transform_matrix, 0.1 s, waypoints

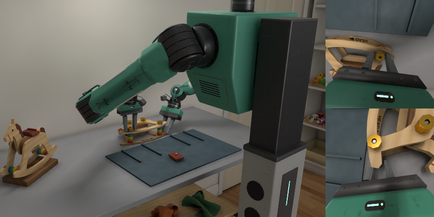R 585 -136 17, -14 53 -83, 97 26 1, 27. L 591 75 81, 0 0 -100, 10 99 0, 35. Base. Camera -684 951 673, 73 -61 -31, -64 -77 2
right matrix: -0.217 0.967 -0.137 0.585 0.806 0.256 0.533 -0.136 0.551 0.005 -0.835 0.017; gripper: 0.027
left matrix: -0.995 0.104 -0.003 0.591 0.104 0.995 0.002 0.075 0.003 0.001 -1.000 0.081; gripper: 0.035
base: 0.000 0.000 0.000

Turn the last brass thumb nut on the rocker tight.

right matrix: -0.205 0.970 -0.132 0.585 0.810 0.244 0.533 -0.136 0.549 0.002 -0.836 0.018
left matrix: -0.983 -0.183 0.003 0.591 -0.183 0.983 0.002 0.075 -0.003 0.001 -1.000 0.081; gripper: 0.016
